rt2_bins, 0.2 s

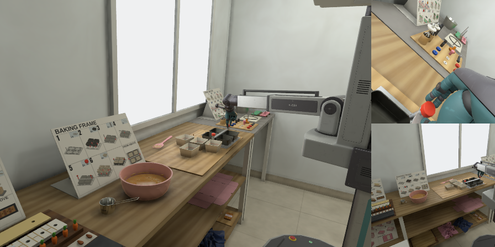R 770 -179 95, 0 1 -100, 30 -95 -1, 26, tips 14 24 122, 24 65 123, 6 65 123, -7 28 65, -17 30 57. Base. Camera -222 1418 570, 64 -72 -25, -74 -67 4

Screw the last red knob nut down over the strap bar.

0 128 128 128 128 128 205 153 128 129 128 128 131 127 128 131 128 128 129 132 127 128 132 128 128 128
